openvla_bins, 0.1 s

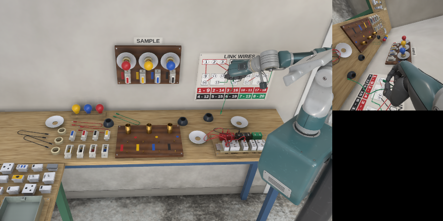R 313 -151 1373, -2 23 97, -100 -6 0, 0, tips 17 38 107, 19 52 109, 6 46 62, -10 44 56, -23 42 50. Base. Camera 1916, 3 -78 -63

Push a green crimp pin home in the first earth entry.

128 128 128 125 133 132 0 128 128 128 128 128 128 128 128 128 128 128 128 128 128 128 128 128 128
